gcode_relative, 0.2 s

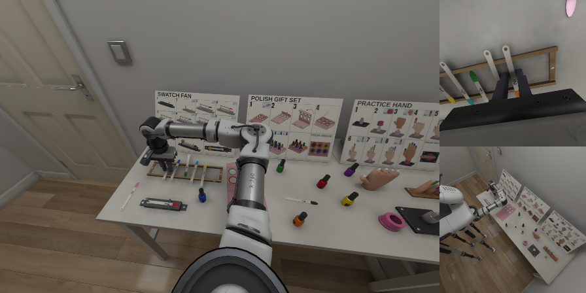R 644 316 20, 0 -1 -100, -4 100 -1, 19. Base. Camera 253 13 546, 73 11 -67, 15 -99 0

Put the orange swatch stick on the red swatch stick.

G91 G1 X0.0 Y0.1 Z-0.3 A0.0 B0.0 C0.0 S0.1
